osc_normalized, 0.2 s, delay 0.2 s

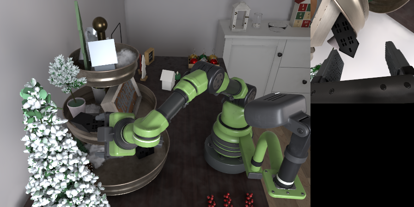R 379 235 1042, 68 -49 -54, -8 69 -72, 79. Camera 204 700 1468, 8 -82 -57, -100 -9 -1

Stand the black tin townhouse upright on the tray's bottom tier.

[0.000, 0.000, 0.000, 0.000, 0.000, 0.000, -0.68]
